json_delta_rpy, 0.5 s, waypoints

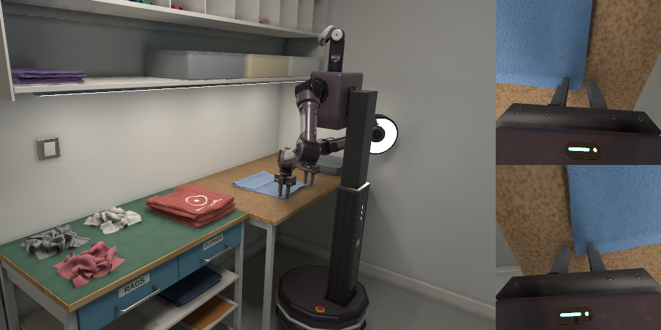R 213 -141 817, 4 1 -100, 100 0 4, 30. L 211 147 817, 4 0 -100, -100 0 -4, 31. Base. Camera -724 1758 1517, 57 -78 -28, -80 -60 3

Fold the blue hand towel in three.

{"right": {"position": {"x": 5.0, "y": -0.2, "z": -2.6}, "rotation": {"roll": -0.2, "pitch": 0.6, "yaw": 0.0}, "grip": 0.14}, "left": {"position": {"x": 4.9, "y": 0.2, "z": -2.4}, "rotation": {"roll": -0.3, "pitch": 0.4, "yaw": 0.0}, "grip": 0.14}, "base": {"forward": 0.2, "left": 0.0, "turn_left": 0.0}}
